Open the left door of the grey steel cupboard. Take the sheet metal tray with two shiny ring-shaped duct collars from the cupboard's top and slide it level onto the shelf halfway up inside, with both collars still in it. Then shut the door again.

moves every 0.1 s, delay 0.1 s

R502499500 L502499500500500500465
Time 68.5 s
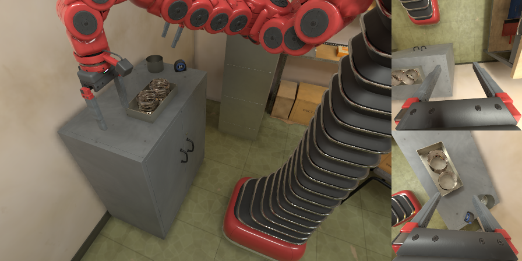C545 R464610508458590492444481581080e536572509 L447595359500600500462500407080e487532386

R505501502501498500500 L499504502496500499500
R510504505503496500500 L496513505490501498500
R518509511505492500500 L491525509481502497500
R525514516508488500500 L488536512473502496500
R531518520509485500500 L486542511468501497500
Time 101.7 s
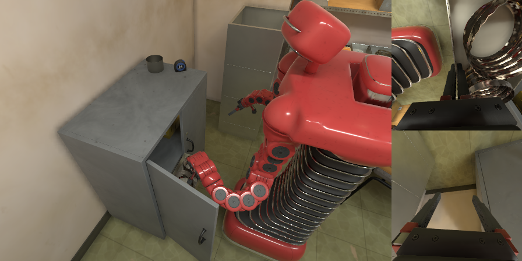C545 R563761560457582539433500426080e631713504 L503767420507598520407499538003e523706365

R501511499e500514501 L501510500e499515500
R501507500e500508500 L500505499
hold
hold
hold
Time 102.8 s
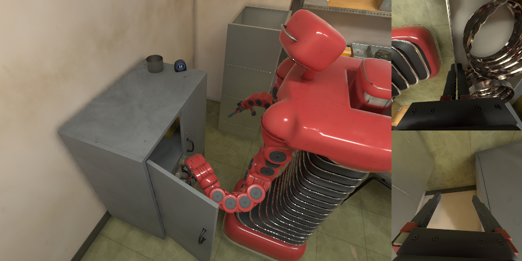C545 R563765560457582538433500426080e631719505 L499772422508598520407500538003e520713368

L453504520
L448502521499500504500
L447501521
L446500521
L445499522500500505500
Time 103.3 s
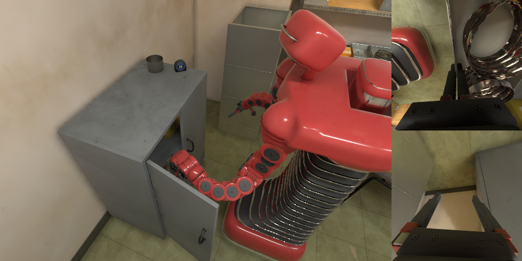C545 R563765560458582539433500426080e631719505 L480776430510598520407502538003e508713382

L446499521
L449498520
L454497517
L464497514
L472498510
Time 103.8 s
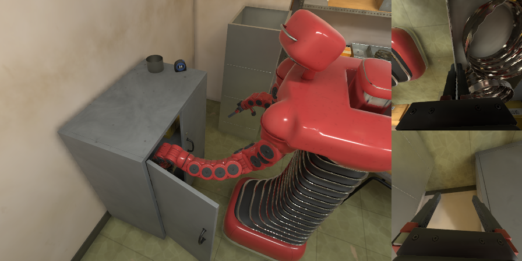C545 R563766560458582539433500426080e631719505 L458777439510598520407502538003e496707408

R501499499 L479499506
L483499505
L488501503
L490502502500500501515
hold
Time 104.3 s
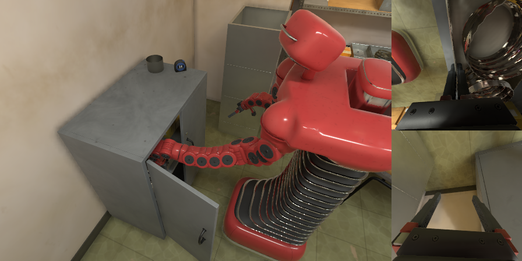C545 R563766560458582539433500426080e631719505 L451778442508598519408500538003e492703414

hold
hold
hold
L499497499499500501500
L497496497499500502500
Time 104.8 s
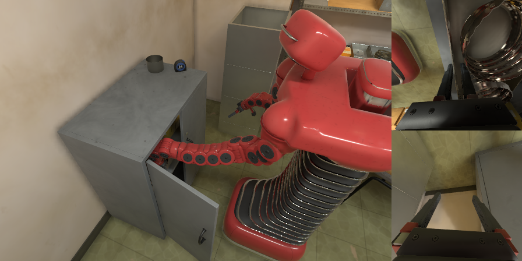C545 R563766560457582538433500426080e631719505 L449779442507598519408499538018e491702416

L495493496498500504500
L494493494498500505500
L495493495498500505500
L496495495
L497492495501499504500e506501491
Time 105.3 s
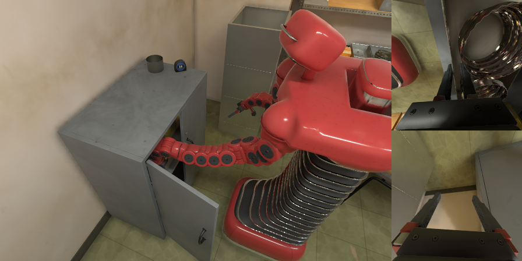C545 R563766560457582538433500426080e631719505 L447777441503599517408496538018e492703415

L498487496502499507500
L498477495505500512500
L501470494506500516500
L509468492506497517500
L520473492505492515500
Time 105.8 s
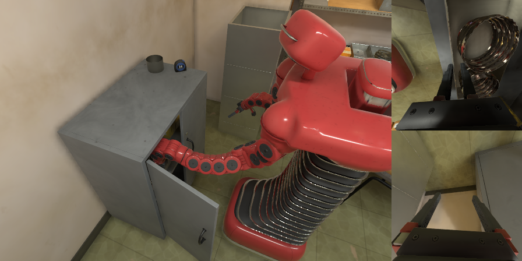C545 R563766560457582538433500426080e631719505 L446770439489597520409483537018e498705404

Re500500500 L532483491503487512500e527504450
L539492490502484508500e526509463
L542497489501482506500e527517475
L540497489501481505500e526518485
L532495490501483505500
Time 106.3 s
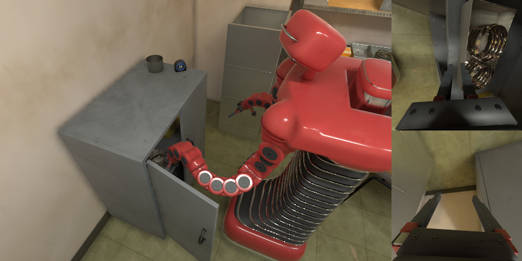C545 R563766560457582539433500426080e631719505 L458763435467593518409464520018e510708384

L523496492501487504500
L513498494500492501500
L505498497
hold
hold
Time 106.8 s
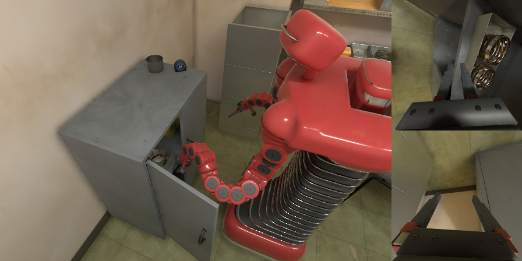C545 R563766560458582538433500426080e632718505 L468762432460591512409459504018e516711381

hold
L509506491502498499482
L519515482503497498500
L531526470505495496500
L538532464506495495500
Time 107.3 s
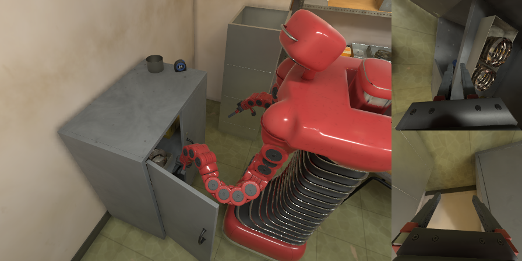C545 R563766560457582538433500426080e632718505 L470764430461591512408460502012e518713379

L543536459508494494500
L545537458508494494500
L546537459508493494500e563523464
L546538458508493493500e566523470
L545537459508493493500e568519474
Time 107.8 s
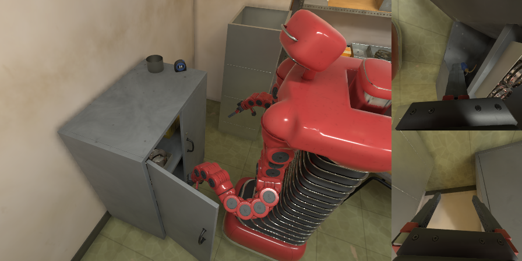C545 R563766560457582538433500426080e632718505 L487779414466592518406467490000e539721362

L545537458508494494500e569518481
L545537459508494494500e568514486
L545537459508493494500e566516495
L545536459508493494500
L546537459507493494500e550499489
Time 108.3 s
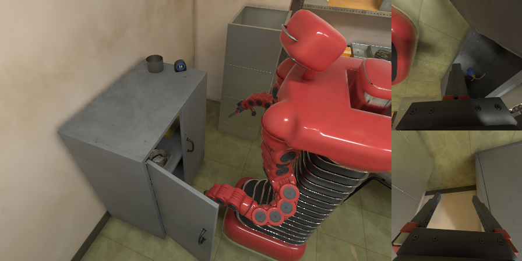C545 R563766560457582538433500426080e632718505 L506795397472592526405478478000e568729354

L545536459507494495500e540494484
L544536458507493494500
L544536458507493494500
L543535456507493494500
L539532451506495494500
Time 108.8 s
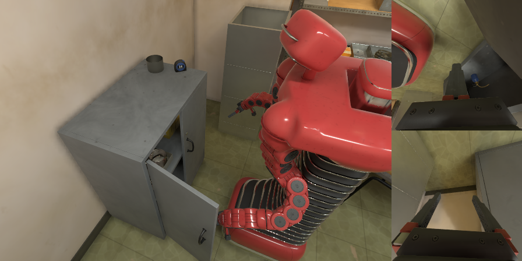C545 R563766560457582538433500426080e632718505 L528812378478591536407491465000e589730348

L531527445506497495500
L518518439506500496500
L505509435506503497500
L491499435506506499500
L481491437505508500500
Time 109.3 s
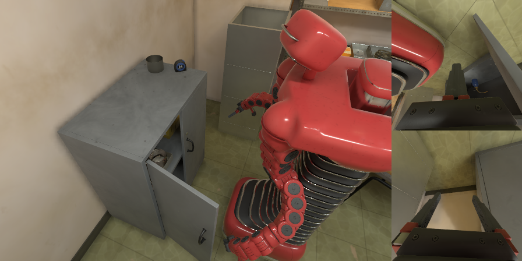C545 R563766560457582538433500426080e632718505 L538822356481588544407499462000e589734342

L473485445504509500500
L467482453504508500500
L461479470504506500500
L455476489504505500500
L451474505503503500500
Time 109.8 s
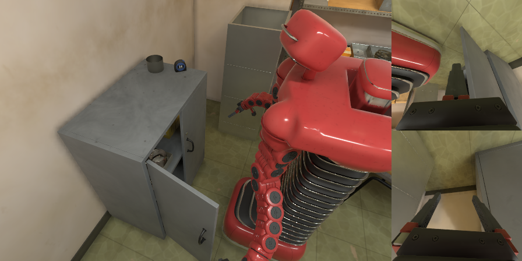C545 R563765560457582539433500426080e632718505 L528816333484584552404499471000e565732329

L450474513503502500500
L459477517
L474482521502501501500
L494489524501500501500
L510495527502498501500
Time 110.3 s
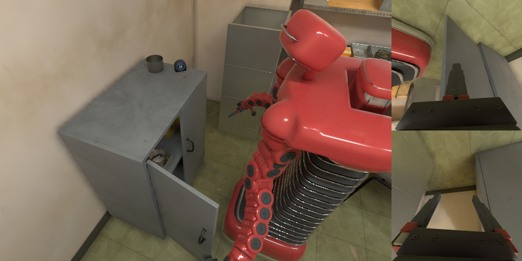C545 R563766560458582539433500426080e632718505 L509807337485582556403500474000e551729328

L519498532502496501500
L525499538502494500500
L527499545502493501500
L529499552503492501500e553501519
L527499557503491501500e551498523
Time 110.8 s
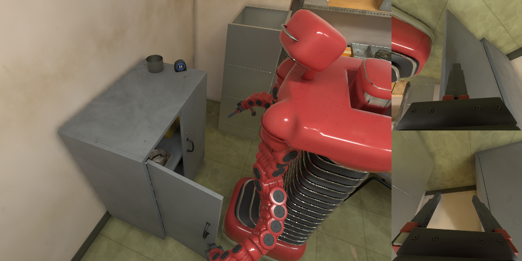C545 R563766560458582539433500426080e632718505 L515806351482581555405500469000e568731333

Re498503499 L525499562503491501500e547496525
L520498566503490501500
L516499568503490501500
L510498569503490501500
L506499569503490502500e516496518
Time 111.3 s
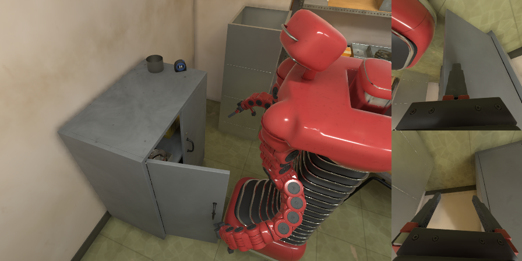C545 R563765560457582538433500426080e631719505 L525806377474580554410500457000e587729344

L501499569503490502500e506499513
L496499569503490502500e500509515
L492498566503491502500e499523524
L488497560503491502500e502530532
L484497554502491502500e502533539
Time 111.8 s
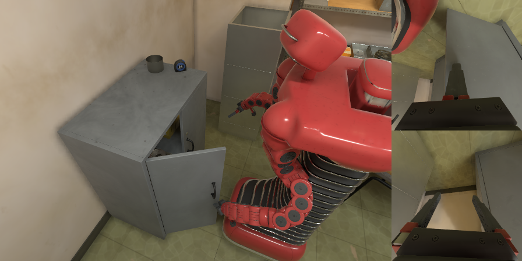C545 R563765560457582539433500426080e631719505 L525806406466578552417500445000e590732352

L480497551502492502500e498532544
L478499549501492501500e492528546
L474500550501492501500e486524549
L469500553501491501500e483519558
L466500553501491501500
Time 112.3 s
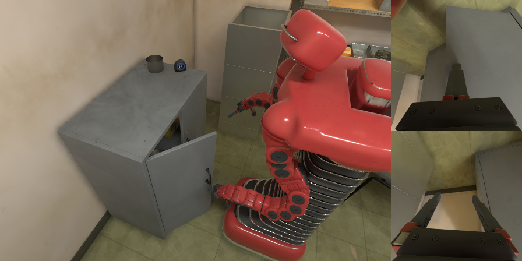C545 R563766560457582538433500426080e631719505 L516805428458576549424500435000e588745371

L464499551502491500500
L464499546501492500500
L464499541501492500500
L465498536501493501500
L466498531501494501500
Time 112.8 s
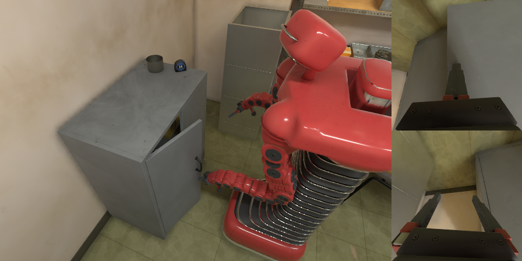C545 R563766560458582538433500426080e631719505 L500806449451575544433500425000e579749397

L468498525501495501500
L470498521500495501500
L475499516500496500500
L479498513500497500500
L484499509500497500500
